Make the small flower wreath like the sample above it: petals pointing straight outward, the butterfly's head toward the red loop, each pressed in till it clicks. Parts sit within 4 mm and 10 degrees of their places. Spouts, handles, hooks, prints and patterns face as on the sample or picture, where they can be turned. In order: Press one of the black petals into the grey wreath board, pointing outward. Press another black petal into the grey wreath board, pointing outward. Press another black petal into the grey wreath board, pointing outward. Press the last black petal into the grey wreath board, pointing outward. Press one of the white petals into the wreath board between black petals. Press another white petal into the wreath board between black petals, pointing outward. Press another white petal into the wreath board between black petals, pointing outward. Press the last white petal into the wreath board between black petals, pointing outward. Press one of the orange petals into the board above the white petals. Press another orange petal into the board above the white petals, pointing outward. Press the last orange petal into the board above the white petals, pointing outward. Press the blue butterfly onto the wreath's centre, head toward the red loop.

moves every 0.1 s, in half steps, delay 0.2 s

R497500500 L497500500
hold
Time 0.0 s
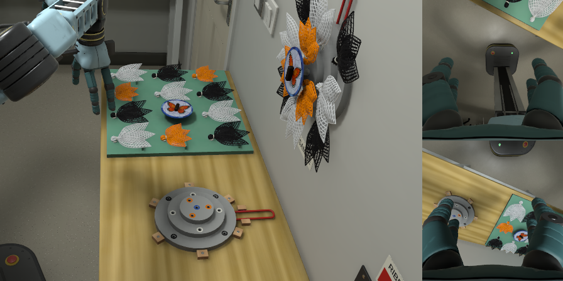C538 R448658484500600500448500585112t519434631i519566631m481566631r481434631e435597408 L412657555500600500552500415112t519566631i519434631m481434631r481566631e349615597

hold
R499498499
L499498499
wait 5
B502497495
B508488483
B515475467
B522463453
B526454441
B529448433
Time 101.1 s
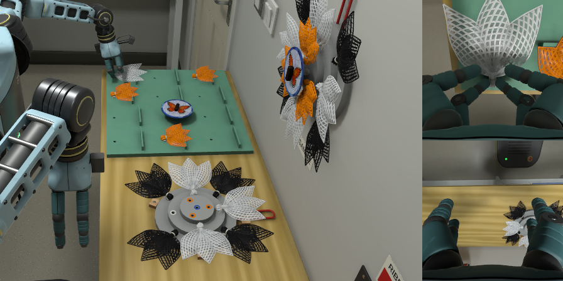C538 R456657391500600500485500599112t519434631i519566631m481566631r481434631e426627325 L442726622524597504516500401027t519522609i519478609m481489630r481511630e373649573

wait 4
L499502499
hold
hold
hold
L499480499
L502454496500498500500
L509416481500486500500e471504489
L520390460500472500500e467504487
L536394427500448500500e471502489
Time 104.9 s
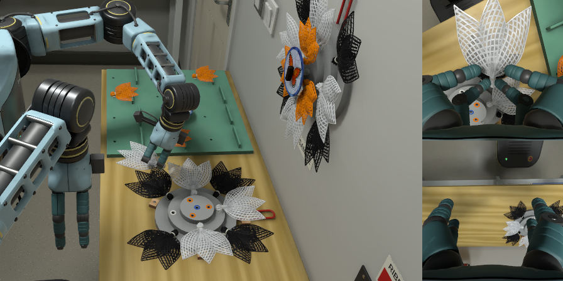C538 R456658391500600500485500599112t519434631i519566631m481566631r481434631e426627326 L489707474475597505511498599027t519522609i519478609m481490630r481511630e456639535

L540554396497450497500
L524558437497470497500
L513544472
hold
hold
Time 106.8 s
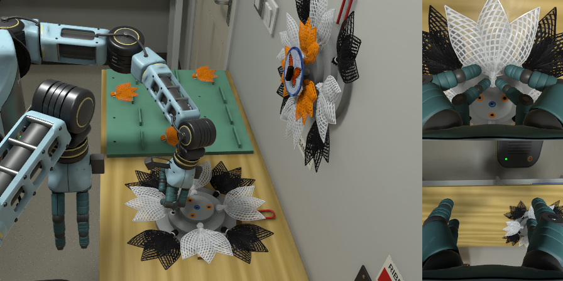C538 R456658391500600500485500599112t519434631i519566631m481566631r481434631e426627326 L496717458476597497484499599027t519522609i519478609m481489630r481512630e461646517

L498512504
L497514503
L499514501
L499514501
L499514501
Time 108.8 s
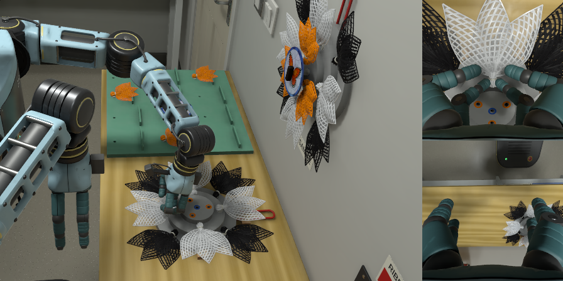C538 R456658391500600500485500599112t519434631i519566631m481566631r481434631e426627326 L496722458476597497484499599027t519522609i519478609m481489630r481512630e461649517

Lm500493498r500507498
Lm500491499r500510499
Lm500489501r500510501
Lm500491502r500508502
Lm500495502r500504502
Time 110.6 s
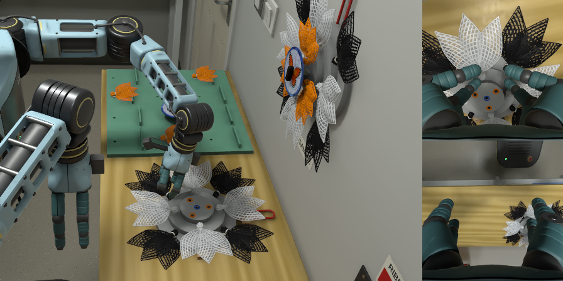C538 R456658391500600500485500599112t519434631i519566631m481566631r481434631e426627326 L494709470477597503516500599027t519522609i519478609m481473631r481527631e459641528

L489500610501594499500
L494500606501594499500
L497500603500592500500
L500500600500592500500
L501500596500592500500
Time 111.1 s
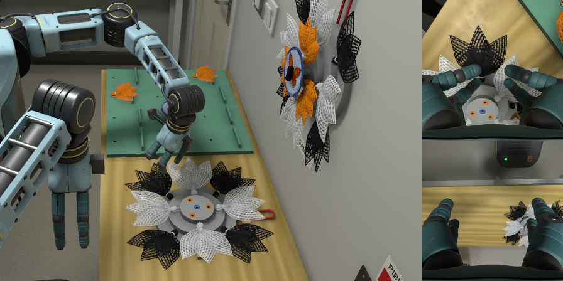C538 R456658391500600500485500599112t519434631i519566631m481566631r481434631e426627326 L492709490485598515570500571027t519522609i519478609m481473631r481527631e453639542

L503500592499592499500
L504500588499592499500
L505498582500592500500
L505498580500594500500e449492551
L505498574499594501500e448490547
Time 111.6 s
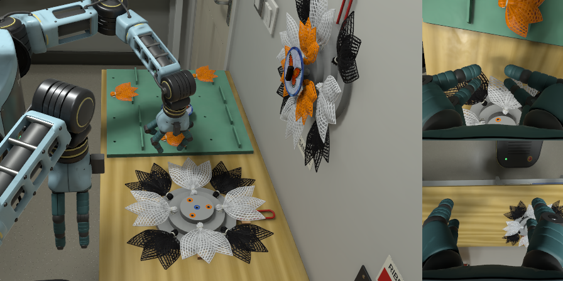C538 R456657391500600500485500599112t519434631i519566631m481566631r481434631e426627326 L494709510498598520599500512027t519522609i519478609m481473631r481527631e444638554

L504500570499594501500
L501500567499592501500
L500500562499592501500
L497498559500592500500
L495500556499592501500
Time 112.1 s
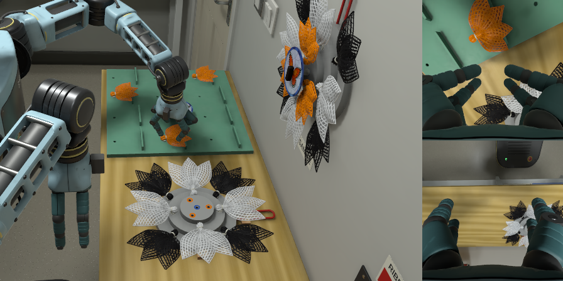C538 R456657391500600500485500599112t519434631i519566631m481566631r481434631e426627326 L495709522508598517591500458027t519522609i519478609m481473631r481527631e434637563

L492500553500592500500
L489502550499592501500e442502531
L488510549499592501500
L485522546499586501500
L487538533500564500500
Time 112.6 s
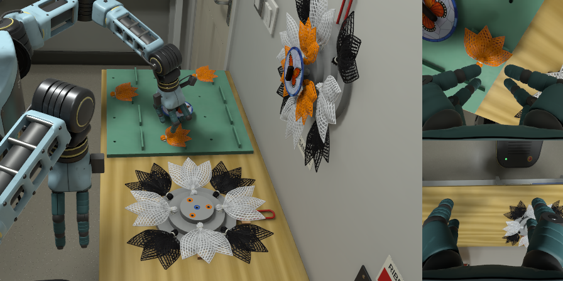C538 R456657391500600500485500599112t519434631i519566631m481566631r481434631e426627326 L495709533515598509550500413027t519522609i519478609m481473631r481527631e423638570

L489548521500540500500
L492540510
hold
hold
hold
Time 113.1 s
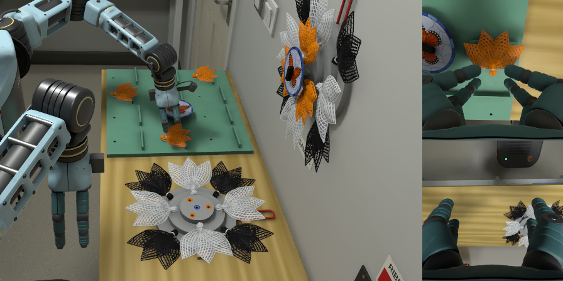C538 R456657391500600500485500599112t519434631i519566631m481566631r481434631e426627326 L493716538517599503517500401027t519522609i519478609m481473631r481527631e419641571

hold
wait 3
L500498497
hold
hold
hold
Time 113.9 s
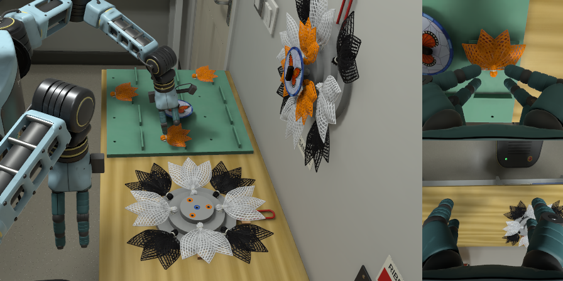C538 R456657391500600500485500599112t519434631i519566631m481566631r481434631e426627326 L493717538517599503516500401027t519522609i519478609m481473631r481527631e419641571

hold
L499514499
L499530499501502499500
L499544499
L499550499
L497544500
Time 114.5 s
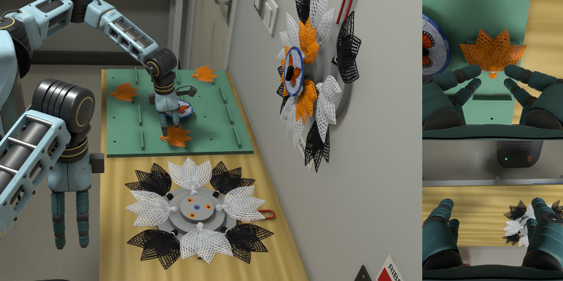C538 R456657391500600500485500599112t519434631i519566631m481566631r481434631e426627326 L493722537517598503516501401027t519522609i519478609m481473631r481527631e420642571

L497532500
L497518500
hold
hold
hold
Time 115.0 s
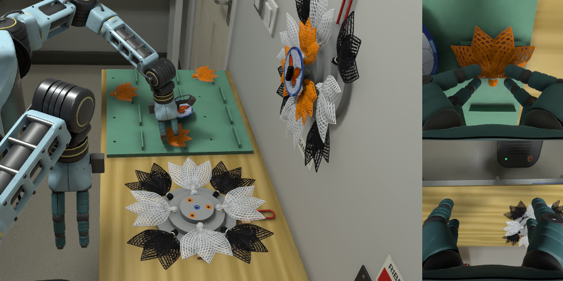C538 R456657391500600500485500599112t519434631i519566631m481566631r481434631e426627326 L493727538517598503516501401027t519522609i519478609m481473631r481527631e421644570

hold
Lm500509501r500491501
Lm500514498r500486498
Lm500515497r500486497
Lm500515496r500485496
Lm500514496r500487496
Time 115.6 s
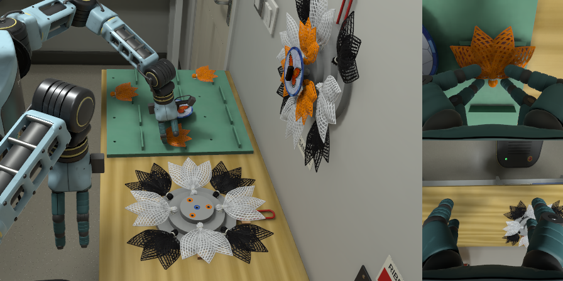C538 R456657391500600500485500599112t519434631i519566631m481566631r481434631e426627326 L493727538517598503516501401027t519522609i519478609m481484630r481516630e421644570

Lm500513497r500488497
Lm500513495r500487496
Lm500513495
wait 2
L497480500
L499454499500498500500
L503412489500488500500
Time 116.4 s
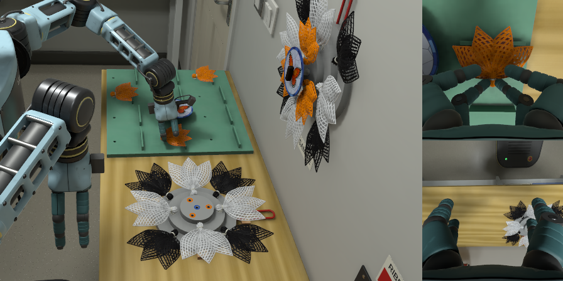C538 R456657391500600500485500599112t519434631i519566631m481566631r481434631e426627326 L493726538517598503516501401027t519522609i519478609m481489630r481511630e421644570

L510382475500474500500e509462495
L518386454500450500500e533458483
L526408436500432500500e557460470
L529444422500418500500e580472454
L532470414500410500500e588478445
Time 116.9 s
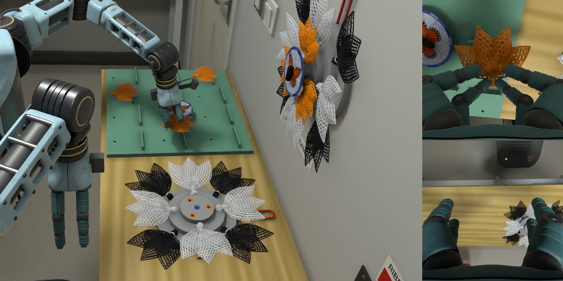C538 R456657391500600500485500599112t519434631i519566631m481566631r481434631e426627326 L496707531516598508541500409027t519522609i519478609m481490630r481511630e424638569

L528488409500408500500
L526494406500406500500
L520498403501406499500
L517498400500406500500
L517500397500406497500
